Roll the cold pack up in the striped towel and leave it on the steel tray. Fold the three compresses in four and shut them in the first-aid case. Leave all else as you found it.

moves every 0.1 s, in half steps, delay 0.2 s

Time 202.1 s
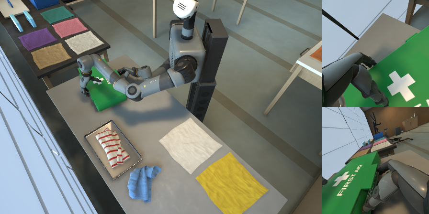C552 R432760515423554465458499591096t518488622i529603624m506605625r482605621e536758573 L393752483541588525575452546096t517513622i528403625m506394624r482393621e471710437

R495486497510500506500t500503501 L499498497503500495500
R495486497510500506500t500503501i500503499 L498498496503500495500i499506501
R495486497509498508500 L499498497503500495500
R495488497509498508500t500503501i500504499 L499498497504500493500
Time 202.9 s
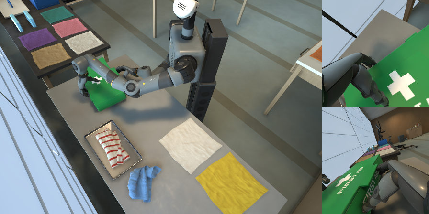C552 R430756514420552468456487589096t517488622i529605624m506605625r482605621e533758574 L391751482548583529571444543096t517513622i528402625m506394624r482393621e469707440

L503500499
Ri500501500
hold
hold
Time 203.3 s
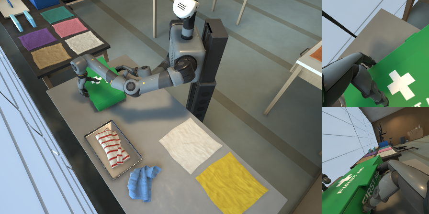C552 R430755514420551469456485589096t517489622i529604624m506605625r482605621e532758574 L391751481549582530570443542096t517513622i528402625m506394624r482393621e469706441

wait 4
Rt501504501
hold
Ri500503499
hold
hold
hold
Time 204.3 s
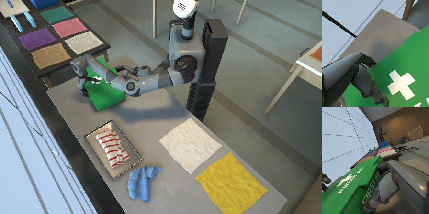C552 R430755514420551469456485588096t516488622i529605624m506605625r482605621e532758574 L391751481549582530570443542096t517513622i528402625m506394624r482393621e469706441

hold
Ri500501499
Rt502505501
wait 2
Ri500503499
Ri500501500
Ri500499500
hold
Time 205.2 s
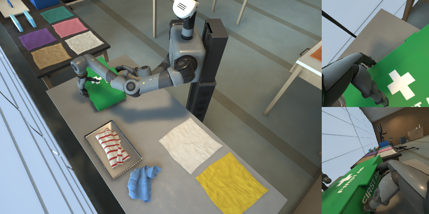C552 R430755514420551469456485588096t517489622i529602624m506605625r482605621e533758574 L391751481549582530570443542096t517513622i528402625m506394624r482393621e469706441

Ri500498501
Ri500498501
Ri500497501
R497496498503502502500i500495501
hold
Ri500496501
Ri499495502
hold
Rt503504501i500496501
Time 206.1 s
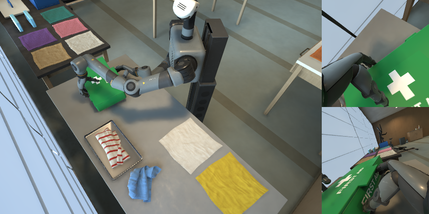C552 R430755515420551469456484588095t516490622i528597626m506605625r482605621e532758574 L391751481549582530570443543096t517513622i528402625m506394624r482393621e469706441

Ri500499500
Ri500501499
Ri500504499
R498498499i500505499
hold
Ri500504498
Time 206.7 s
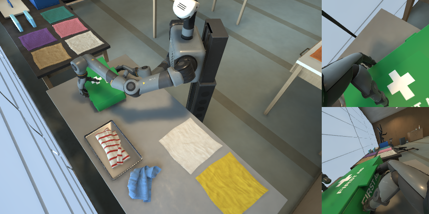C552 R430755514420551469456484588093t517491622i528596626m506605625r482605621e532758574 L391751481549582530570443543096t517513622i528402625m506394624r482393621e469706441

Ri500504498
hold
Rt503502500
hold
Ri500502500
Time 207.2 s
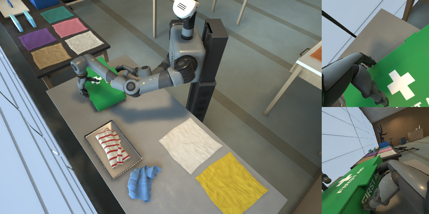C552 R430755514420551469456484588093t517492622i528597625m506605625r482605621e532758574 L391751481549582530570443543096t517513622i528402625m506394624r482393621e469706441

Rt503502501i500500501 Li499508502
hold
Rt503502501i500498501
Ri500498500 Li499507501
R496498495 L504500500
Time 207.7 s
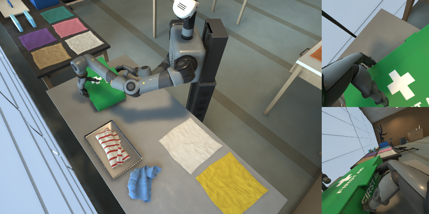C552 R430755515420551469456484588095t517490622i528598626m506605625r482605621e532758574 L391751481549582530570443543096t517513622i528402626m506394624r482393621e469706441

R494498494502504501500 L507500500
Ri500501500 L509500501
R494498494502504501500 L511500502
R493498496502506501500i500501500 L511500502i499510502
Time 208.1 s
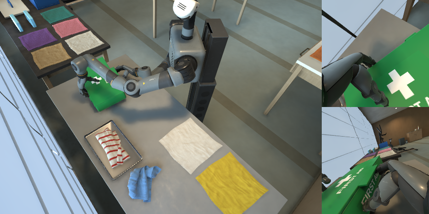C552 R430755514419551470457484589094t517490622i528596626m506605625r482605621e532758573 L391751481548582530570443543096t517513622i529399625m506394624r482393621e469707440

R491498495i500501500 L511500502
R490498494502506504500i500502499 L512500503
R491498492 L512502503
R491496492503506502500i500503499 L514502504
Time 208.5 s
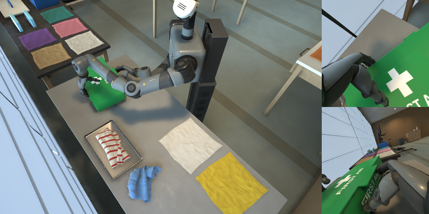C552 R430756514419551472458484589095t516489622i528596626m506605625r482605621e532758572 L392751481548583529571444543096t517513622i529395623m506392624r482393621e470708439

R490496494503508502500t505504501 L516502505
Lm500502501
Lm500504501
Rt506504501
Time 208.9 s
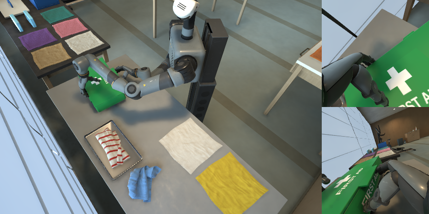C552 R430756513419552472459484590094t515490622i528595626m506605625r482605621e532758571 L393750481547583529571444543096t517513622i529392622m506390624r482391621e470708438

Lm500505502r500503501
Rt507504501 Lm500506502
R489498496
R483498493 Lm500507501r500503501
R482500492502510504500t508503500 Lr500504501
R483500490t508503501 Lm500508502
R483498490504510505500 Lm500509502
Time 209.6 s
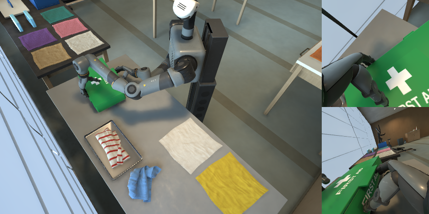C552 R429756513419552472459484590094t515490622i528596626m506605625r482605621e531758571 L393750481547583529571445543096t517513622i529391622m506390624r482391621e470708438

R482498492t509505502 Lm500510502r501505501
R482500492504512505500t510505502 Lm500511502r501506502
R483500490 Lm500512502r501507502
R483498490i501506499 Lm500513502r501508502
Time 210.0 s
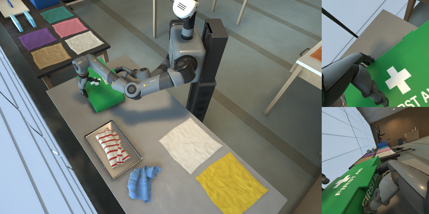C552 R428757513419552473460484590096t515488621i528594626m506605625r482605621e530758569 L392750480547584529571445544096t517513622i529390622m506389624r482390620e470708437

Rt511505501 L517504515m500514502r501509503
R482496492i501507498 Lm500515503r501510503
R482496492t512505501i501506498 Lm500516503
R480496491i501507498 Lm500517503r501511503
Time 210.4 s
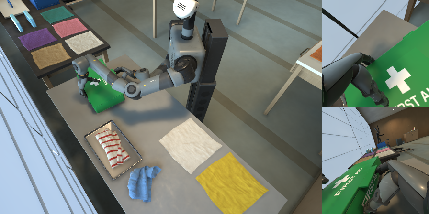C552 R428757512419552473460484590096t515488621i528596626m506605625r482605621e530758569 L392750480546584528572446544096t517513622i530390621m506388623r482390620e470708437

Rt513504501i501506498 Lm500518503
Rt513505502 Lm500519503r501512503
Lm500520503r501513503
Rt514505501i501505499 Lm500521503
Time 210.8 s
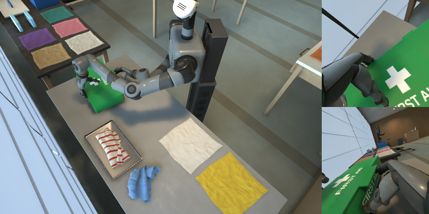C552 R427757512419552473460484590095t515489621i528594626m506605625r482605621e530758569 L392750480546584528572446544096t517513622i530390621m506388623r482390620e470708437

Rt514504501 Lm500522503r501514504
Rt515504501 Lm500522503
R482496492t515504501i500504499 Lm500523503r501515504
Lm500524503
R480496491t516504501
Ri500504500 Lm500525502r501516503
Lm500526502
Rt517504501i500505499
R481494489i500504498 Lm500526502r502516503
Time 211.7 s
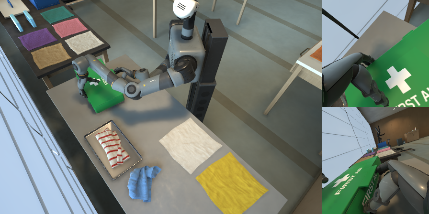C552 R427757512419552473460484590096t515488621i528598626m506605625r482605621e530758569 L391750479546585528572447544096t517513622i529391622m506390624r482392620e470708437

Ri500504498 Lm500527502
Rt517505501i501506498 Lr502517504
Ri501507497 Lm500528502
Ri501508497
Ri501509497 Lm500529502
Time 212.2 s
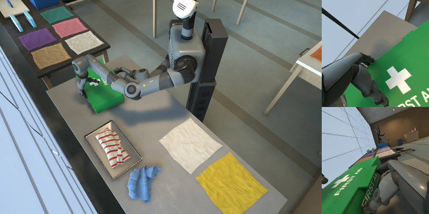C552 R427757512419552473460483590096t516487621i528599626m506605625r482605621e530758569 L391750479546585528572447544096t517513622i529391622m506390624r482392621e470708437

Ri501510496 Lr502518504
Rt517505501i501510496 Lm500530502
Rt517505501i501511496 Lm500530502
Ri501511496 Lm500530502
Ri501511495 Lm500531502
Rt517505501i501511495
Lm500531501
Ri501510496
Lm500531501
hold
Ri501510495 Lr502517503
L526512522m500532500
L526516522
